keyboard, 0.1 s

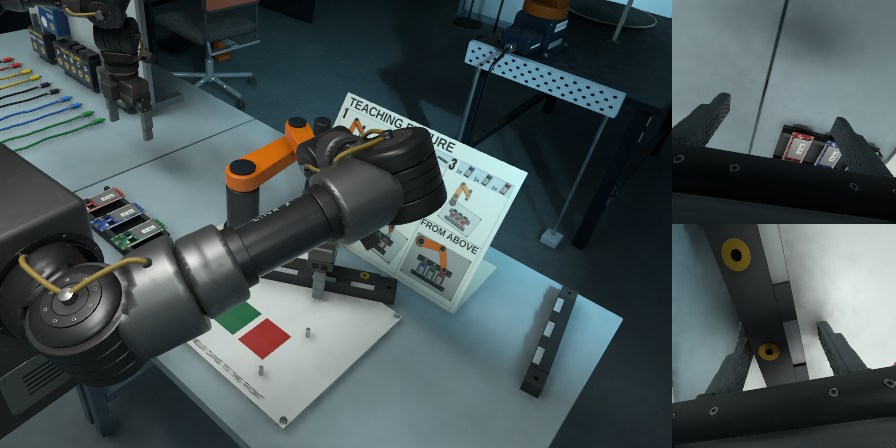R 47 743 764, 0 100 0, -18 0 -98, 70. L -406 637 1106, 0 100 0, 80 0 -60, 110. Base. Camera 758, 6 62 78, 100 -10 0

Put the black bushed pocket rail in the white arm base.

R> w1
